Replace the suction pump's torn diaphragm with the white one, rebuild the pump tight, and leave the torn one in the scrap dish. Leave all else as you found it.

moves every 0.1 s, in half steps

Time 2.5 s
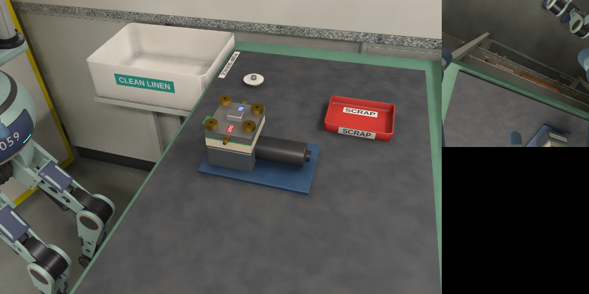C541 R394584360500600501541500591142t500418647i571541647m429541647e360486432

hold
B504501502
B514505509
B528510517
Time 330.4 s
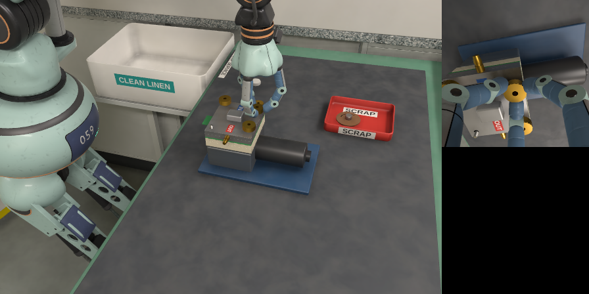C541 R510618417500600499551500414019t500482646i514509646m486510646e443503436

R498498501500606500500
R498498501500606500500
R498498501502604499500i476488485m521484485
R500500500502606499500i475490485m517481487
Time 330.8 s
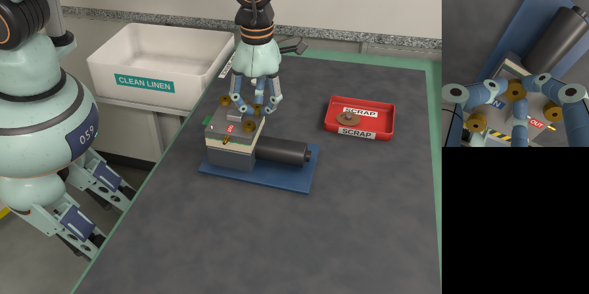C541 R510618417500600500465500406019t500482646i517506646m491514645e443503436

R501500502502600499500i472493484m512477488
R500502503500578500500t500519490i473496485m510475488
R498500501500550500500i473497485m509473487
R498500504500538500500
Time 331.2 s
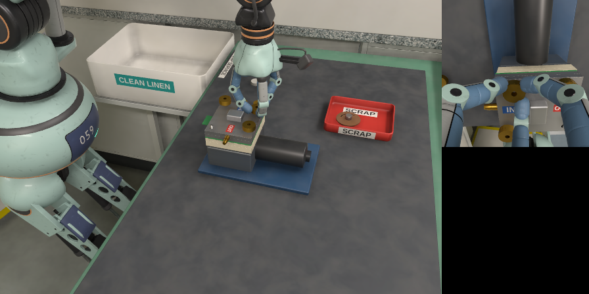C541 R510618417500600500421500438018t500482646i514506646m491515645e444503435

R498500504500536500500
R498500504500534500500i477493486m511473486
R500500506500540500500
R501500504502566499500
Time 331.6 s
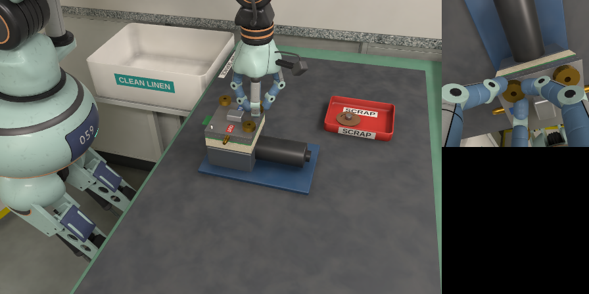C541 R510618417500600500406500466018t500482646i513508645m490514645e443503436

R501500504502584499500i478494487m510472486
R501500504500558500500
R501500504500522500500
Ri477496488m509471487
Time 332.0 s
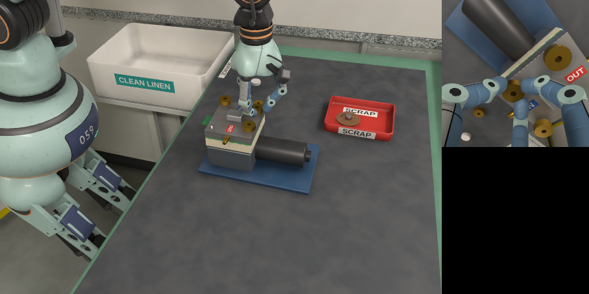C541 R510618417500600500400500505018t500481646i513507645m490514645e443503436

R501500502500498500500
R501500502
hold
R503500503500502500500
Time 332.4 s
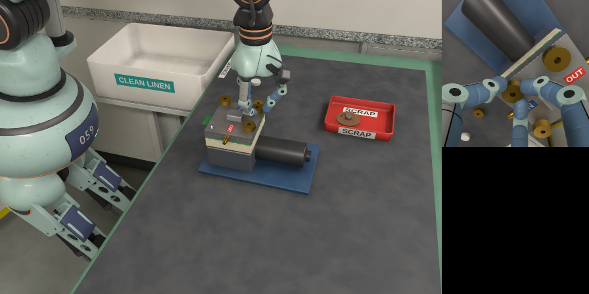C541 R510618416500600500400500504017t500481646i512507645m490514645e443503435

hold
R501500502500500500500t501521489i479497489m510471486
hold
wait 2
R502500506t500519491i484495491m513475487
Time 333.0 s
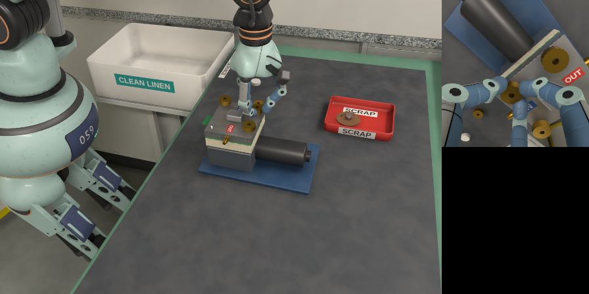C541 R510618416500600500400500505017t500481646i510507645m489513646e443503435

Rt500509496i492499496m507489495
Rt500499500i500501500m499500500
R502498506501498502500t500497500i502502500m497501500
R501482507501484502500t500496500i502502500m495501500
R502468512500462500500
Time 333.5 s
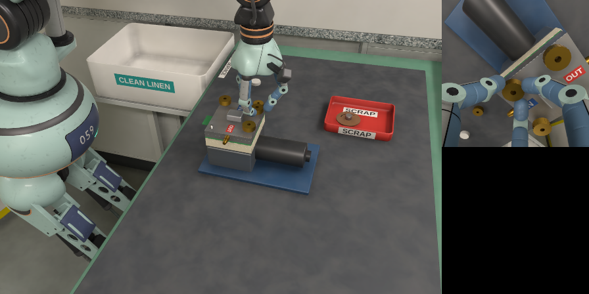C541 R510617417500600500400500500024t500478647i515509646m487515646e443503436

R503468531499428498500t500499500
R504476551500398500500i504502501m497499501
R508488564498386501500i505502501m496497501
R508500572500386500500i505502501m496497501
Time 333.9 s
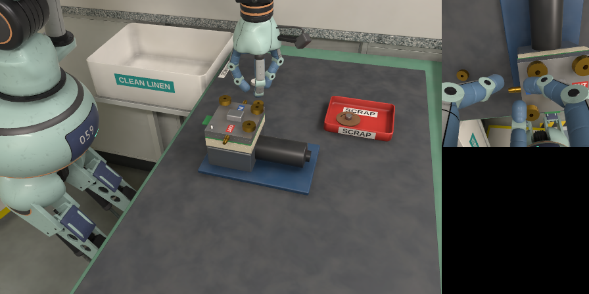C541 R511611427500600499423500436027t500477647i517510646m483514646e440500440

R508508574500384500500
R508518572500382500500m498499500
R509534563500384500500i501501500
R507546554500386500500
